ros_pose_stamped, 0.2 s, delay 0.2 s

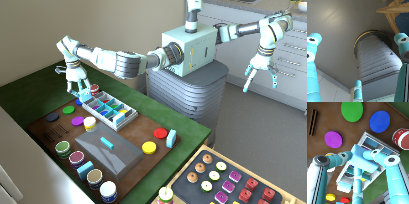R -74 -646 904, 0 -1 -100, -14 99 -1, 25, tips 0 -20 146, 18 10 146, -18 10 146. L 452 -11 946, 0 0 -100, 0 -100 0, 142, tips 0 82 147, 71 -41 147, -71 -41 147. Base. Camera 821 -921 1547, -60 48 -63, 64 77 -2
right_pose: {position: {x: -0.0745, y: -0.6464, z: 0.9044}, orientation: {x: -0.070, y: 0.998, z: -0.003, w: 0.002}}
right_gripper: {position: 0.0250}
right_thumb: {thumb_x: 0.0000, thumb_y: -0.0204, thumb_z: 0.1457}
right_index: {index_x: 0.0184, index_y: 0.0099, index_z: 0.1461}
right_middle: {middle_x: -0.0176, middle_y: 0.0101, middle_z: 0.1464}
left_pose: {position: {x: 0.4519, y: -0.0114, z: 0.9459}, orientation: {x: -1.000, y: 0.000, z: 0.001, w: 0.001}}
left_gripper: {position: 0.1421}
left_thumb: {thumb_x: 0.0000, thumb_y: 0.0820, thumb_z: 0.1466}
left_index: {index_x: 0.0711, index_y: -0.0410, index_z: 0.1465}
left_middle: {middle_x: -0.0711, middle_y: -0.0410, middle_z: 0.1465}
base: {forward: 0.0000, left: 0.0000, turn_left: 0.000}

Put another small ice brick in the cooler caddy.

right_pose: {position: {x: -0.0984, y: -0.6212, z: 0.8799}, orientation: {x: -0.079, y: 0.997, z: -0.001, w: -0.002}}
right_gripper: {position: 0.0104}
right_thumb: {thumb_x: 0.0000, thumb_y: -0.0124, thumb_z: 0.1421}
right_index: {index_x: 0.0066, index_y: 0.0039, index_z: 0.1402}
right_middle: {middle_x: -0.0049, middle_y: 0.0046, middle_z: 0.1404}
left_pose: {position: {x: 0.4523, y: -0.0114, z: 0.9457}, orientation: {x: -1.000, y: 0.000, z: 0.001, w: 0.001}}
base: {forward: 0.0000, left: -0.0002, turn_left: 0.000}
